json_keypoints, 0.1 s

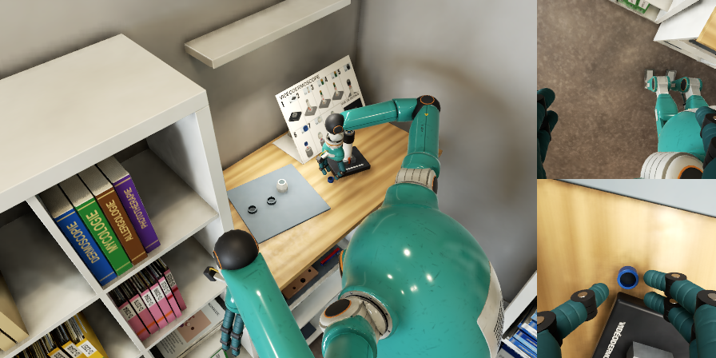R 374 -402 44, 0 1 -100, 95 -30 0, 32, tips 0 -25 146, 12 24 147, -12 24 147. L 265 339 345, 1 -1 -100, 0 -100 1, 126, tips 0 75 145, 12 -74 147, -12 -74 147. Base. Camera 11 621 1120, 38 -59 -71, -87 -48 -6
{"right": {"points": [373.6, -403.2, 164.1, 348.8, -394.4, 44.2, 398.7, -410.1, 44.1], "thumb": [0.0, -25.4, 145.7], "index": [11.5, 24.0, 146.7], "middle": [-11.5, 24.0, 146.9]}, "left": {"points": [264.5, 339.8, 465.0, 265.2, 266.0, 345.5, 265.1, 412.1, 344.6], "thumb": [0.0, 75.1, 145.4], "index": [11.5, -74.1, 146.5], "middle": [-11.5, -74.1, 146.5]}, "base": [0.0, 0.0, 0.000]}

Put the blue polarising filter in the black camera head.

{"right": {"points": [373.6, -401.2, 148.0, 349.1, -393.0, 27.9, 399.4, -408.5, 28.1], "thumb": [0.0, -25.0, 145.3], "index": [11.5, 23.6, 146.5], "middle": [-11.5, 23.5, 146.7]}, "base": [-0.2, -0.1, 0.000]}
